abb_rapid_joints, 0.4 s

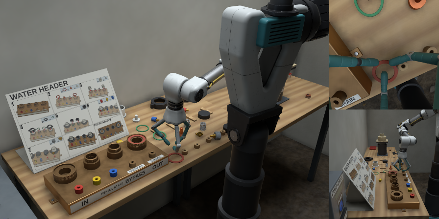R joints 59 19 -108 119 47 -85 -112, 338 50 15, 7 -2 -100, -76 -64 -4, 24, tips 0 -19 168, 16 9 168, -16 9 168. Torso joints 502. Base. Camera -590 666 787, 75 -46 -47, -52 -85 1
MoveAbsJ [59.3,19.5,-108.4,119.3,46.9,-84.6,-112.0], vmax, fine, tool0;
g_MoveTo 23.9;
Set_thumb [0.0,-18.5,167.7];
Set_index [15.7,8.9,167.6];
Set_middle [-15.9,9.5,167.7];
Set_torso [501.8];
Set_base [0.0,0.0,0.0];

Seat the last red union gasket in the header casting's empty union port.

MoveAbsJ [58.7,19.4,-109.0,118.4,46.3,-83.7,-112.5], vmax, fine, tool0;
g_MoveTo 24.4;
Set_thumb [0.0,-18.6,167.9];
Set_index [16.0,8.9,167.7];
Set_middle [-16.3,9.6,167.8];
Set_base [0.1,0.0,0.0];
